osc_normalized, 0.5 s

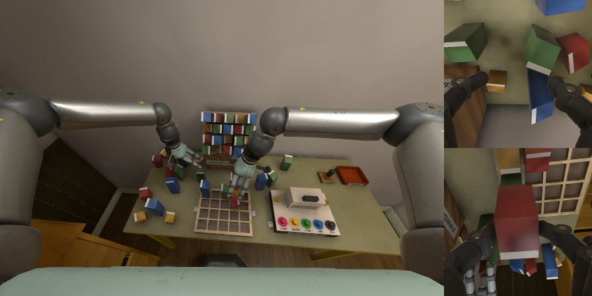R 445 -53 218, 1 26 -97, -100 8 1, 34, tips 0 -27 144, 23 78 145, 0 25 146, -23 78 145. L 567 204 160, 7 -2 -100, 14 99 -1, 60, tips 0 40 145, 23 -102 129, 0 -38 147, -23 -101 131. Base. Camera 134 0 766, 66 0 -75, 1 -100 0

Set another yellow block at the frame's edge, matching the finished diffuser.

[0.077, 0.472, -0.099, 0.003, 0.005, 0.027, 0.70, 0.000, 0.000, 0.000, 0.000, 0.000, 0.000, 0.000, 0.000, 0.000, 0.000, 0.000, 0.000, 0.479, 0.541, -0.048, -0.018, -0.159, -0.133, 0.03, 0.000, 0.000, 0.000, 0.000, 0.000, 0.000, 0.000, 0.000, 0.000, 0.000, 0.000, 0.000, 0.000, 0.000, 0.000]
